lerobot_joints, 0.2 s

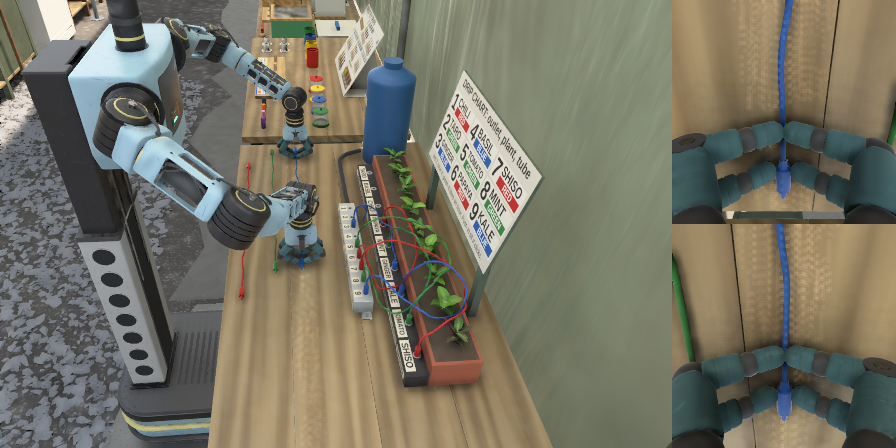R joints 63 36 -102 97 63 -66 68, 403 -123 -8, 0 1 -100, 100 1 0, 0, tips 19 -7 109, 19 8 109, -19 13 109, -19 -13 109. L joints 39 69 -71 90 72 -61 22, 406 401 -7, 0 -1 -100, -100 1 0, 0, tips 19 7 110, 19 -8 110, -19 -14 109, -19 13 109. Torso joints 790. Base. Camera 370 -1102 926, 10 77 -63, 99 -10 3
{"right_j1.pos": 63.2, "right_j2.pos": 35.6, "right_j3.pos": -101.9, "right_j4.pos": 96.7, "right_j5.pos": 63.4, "right_j6.pos": -65.8, "right_j7.pos": 68.3, "right_grip.pos": 0, "right_thumb_x.pos": 18.6, "right_thumb_y.pos": -6.6, "right_thumb_z.pos": 109.4, "right_index_x.pos": 18.6, "right_index_y.pos": 8.5, "right_index_z.pos": 109.4, "right_middle_x.pos": -18.6, "right_middle_y.pos": 13.3, "right_middle_z.pos": 108.6, "right_ring_x.pos": -18.6, "right_ring_y.pos": -12.9, "right_ring_z.pos": 108.6, "left_j1.pos": 38.8, "left_j2.pos": 68.9, "left_j3.pos": -70.9, "left_j4.pos": 90.4, "left_j5.pos": 72.0, "left_j6.pos": -61.1, "left_j7.pos": 22.3, "left_grip.pos": 0, "left_thumb_x.pos": 18.6, "left_thumb_y.pos": 6.5, "left_thumb_z.pos": 109.7, "left_index_x.pos": 18.6, "left_index_y.pos": -8.1, "left_index_z.pos": 109.6, "left_middle_x.pos": -18.6, "left_middle_y.pos": -13.8, "left_middle_z.pos": 108.7, "left_ring_x.pos": -18.6, "left_ring_y.pos": 13.2, "left_ring_z.pos": 108.8, "t1.pos": 789.6, "forward.pos": 0.0, "left.pos": 0.0, "turn_left.pos": 0.0}

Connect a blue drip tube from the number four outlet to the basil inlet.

{"right_j1.pos": 63.2, "right_j2.pos": 35.6, "right_j3.pos": -101.9, "right_j4.pos": 96.4, "right_j5.pos": 63.7, "right_j6.pos": -65.8, "right_j7.pos": 68.1, "right_grip.pos": 0, "right_thumb_x.pos": 18.6, "right_thumb_y.pos": -4.6, "right_thumb_z.pos": 107.4, "right_index_x.pos": 18.6, "right_index_y.pos": 4.5, "right_index_z.pos": 106.9, "right_middle_x.pos": -18.6, "right_middle_y.pos": 9.3, "right_middle_z.pos": 107.1, "right_ring_x.pos": -18.6, "right_ring_y.pos": -8.9, "right_ring_z.pos": 107.1, "left_j1.pos": 38.9, "left_j2.pos": 68.8, "left_j3.pos": -70.9, "left_j4.pos": 90.3, "left_j5.pos": 72.1, "left_j6.pos": -61.3, "left_j7.pos": 22.2, "left_grip.pos": 0, "left_thumb_x.pos": 18.6, "left_thumb_y.pos": 4.6, "left_thumb_z.pos": 107.2, "left_index_x.pos": 18.6, "left_index_y.pos": -3.6, "left_index_z.pos": 106.6, "left_middle_x.pos": -18.6, "left_middle_y.pos": -9.8, "left_middle_z.pos": 106.7, "left_ring_x.pos": -18.6, "left_ring_y.pos": 8.7, "left_ring_z.pos": 106.8, "t1.pos": 788.9, "forward.pos": 0.0, "left.pos": -0.2, "turn_left.pos": 0.0}
